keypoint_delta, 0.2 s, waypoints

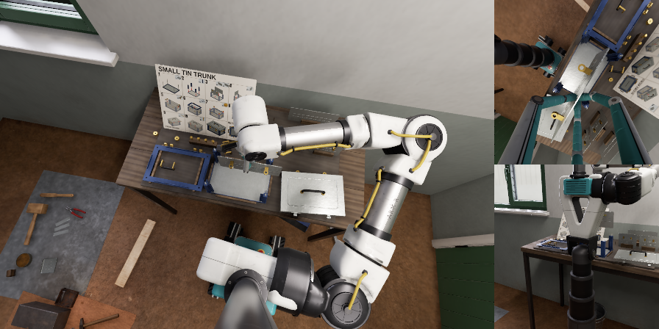R 5 766 302, 0 100 0, 20 0 98, 0, tips 0 -5 199, 5 4 199, -3 4 199. Base. Camera 1049, 0 93 36, 100 0 0

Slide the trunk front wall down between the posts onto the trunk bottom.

R459518464495499483502499516t500518493i482489491m519487490 B500500500
